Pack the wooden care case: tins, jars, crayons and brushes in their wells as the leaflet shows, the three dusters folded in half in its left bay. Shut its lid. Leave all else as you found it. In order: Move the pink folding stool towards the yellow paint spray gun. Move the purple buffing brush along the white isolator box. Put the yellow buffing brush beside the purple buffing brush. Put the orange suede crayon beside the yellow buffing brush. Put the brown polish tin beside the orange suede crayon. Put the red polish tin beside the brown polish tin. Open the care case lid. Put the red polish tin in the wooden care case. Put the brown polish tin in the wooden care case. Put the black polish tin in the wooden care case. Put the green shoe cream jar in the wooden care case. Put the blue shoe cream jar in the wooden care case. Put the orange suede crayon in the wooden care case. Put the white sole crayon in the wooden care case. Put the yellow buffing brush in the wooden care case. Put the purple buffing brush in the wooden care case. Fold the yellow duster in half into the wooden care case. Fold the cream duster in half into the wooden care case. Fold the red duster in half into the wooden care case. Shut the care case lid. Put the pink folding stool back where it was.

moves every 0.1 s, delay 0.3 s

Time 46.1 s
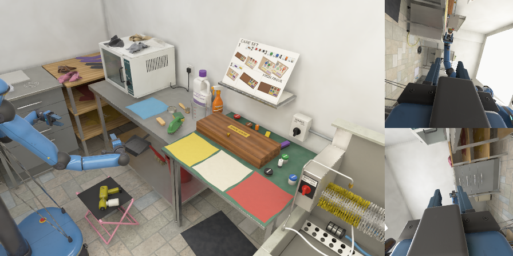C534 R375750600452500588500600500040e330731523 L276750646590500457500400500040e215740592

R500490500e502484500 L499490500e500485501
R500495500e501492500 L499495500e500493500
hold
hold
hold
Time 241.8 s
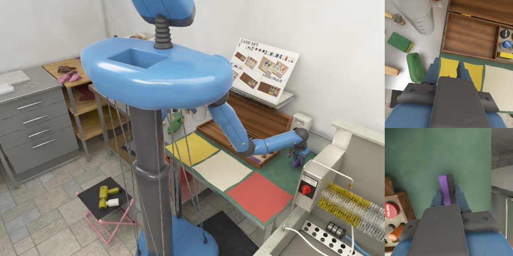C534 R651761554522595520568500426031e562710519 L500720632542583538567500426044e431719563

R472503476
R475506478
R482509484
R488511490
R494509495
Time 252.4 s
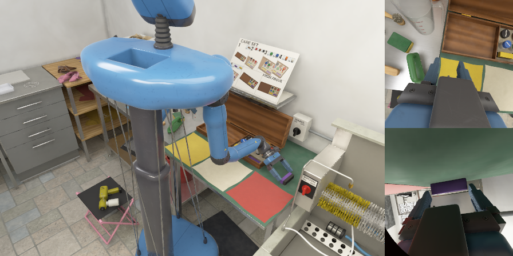C534 R629763529557550435575500566094e535718517 L500720632542583538567500426044e431719563

R501503499
hold
hold
R500500500500500500460
R500500500500500500460
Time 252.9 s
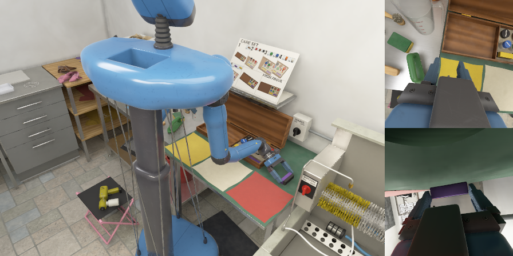C534 R629766528557550435575500566094e536718517 L500720632542583538567500426044e431719563

R500500499500500500460
hold
hold
R500500500500500500490
R501500500500500500490
R501500500500500500490
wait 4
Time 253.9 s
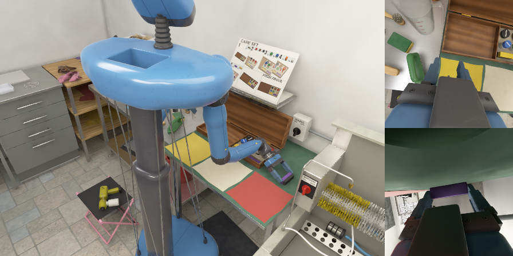C534 R630766528557550435575500566087e536718517 L500720632542583538567500426044e431719563

R499490500501501500500
R499481500502502501500
R498484500505506503500
R496491499508509505500
R496495499510510505500
R496497499510510505500
R496496500510510505500
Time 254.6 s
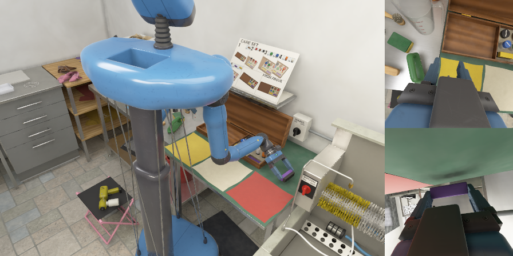C534 R629760528551556435579499561087e536718517 L500720632542583538567500426044e431719563

R496496500510510505500
R495496500510510506500
R495496500510510506500
R495496500509511505500
R496496500509511505500
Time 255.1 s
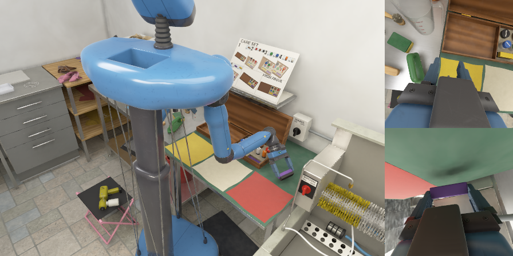C534 R626758528533572439589497545087e540717519 L500720632542583538567500426044e431719563

R496496502510510504500
R495497502511510503500
R495498503511510501500
R496499504511510499500
R496499505511510498500
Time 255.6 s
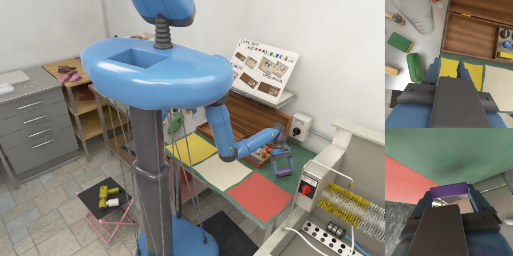C534 R623755528513586451597499524087e545716520 L500720632542583538567500426044e431719563

R496499505511510498500
R496499505511509498500
R496499505511509498500
R497499505511510498500
R497499505511510498500
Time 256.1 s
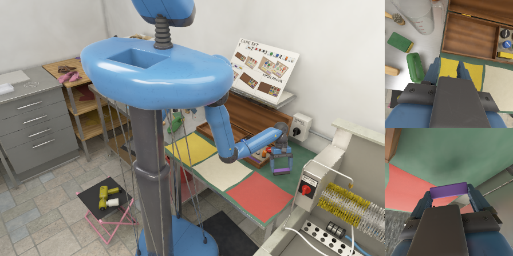C534 R621755531508594467600493506087e545716518 L500720632542583538567500426044e431719563

R496499505512510498500
R497499505512510498500
R497498505511510498500
R497498504510509499500
R498499502506505499500
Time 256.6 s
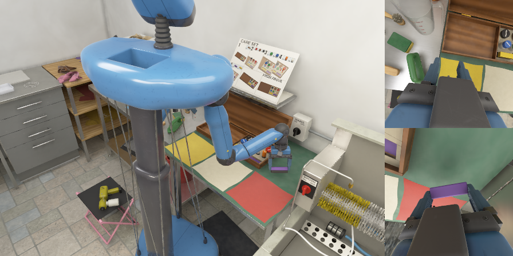C534 R619754534508599487599491486087e542717515 L500720632542583538567500426044e431719563

R500500501
hold
R501500500500500500500
R500500500501501500500
R499499502505504499500
